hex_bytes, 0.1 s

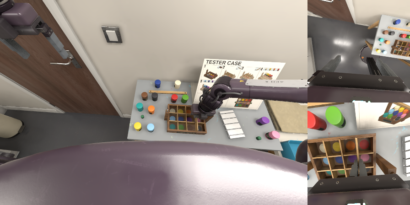R 249 659 259, 1 100 5, 100 0 -7, 3. L -333 255 301, 0 100 0, 100 0 0, 110. Base. Head 0 62. Camera 728, 0 88 47, 100 0 0

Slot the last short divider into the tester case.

8088008188197DF801FF6800800800800800800000800800800800800
